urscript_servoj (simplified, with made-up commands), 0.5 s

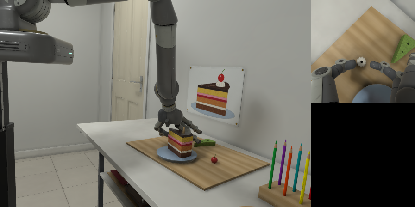R joints -2 71 24 99 -17 -8 49, 589 320 49, 23 45 -86, 93 -36 6, 35, tips 0 -30 158, 30 124 157, 0 28 160, -30 125 157. Torso joints 942. Base. Camera 403 -747 365, 8 99 -15, 100 -8 6
servoj([-0.0417, 1.2466, 0.4174, 1.7245, -0.3007, -0.1368, 0.8486])
rq_move(196)
set_thumb([0.000, -0.030, 0.158])
set_index([0.030, 0.124, 0.157])
set_middle([0.000, 0.028, 0.160])
set_ring([-0.030, 0.125, 0.157])
set_torso([0.942])
set_base([0.000, 0.000, 0.0000])

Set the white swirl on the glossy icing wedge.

servoj([-0.0362, 1.2988, 0.4231, 1.6849, -0.3120, -0.1318, 0.8374])
rq_move(195)
set_index([0.030, 0.125, 0.157])
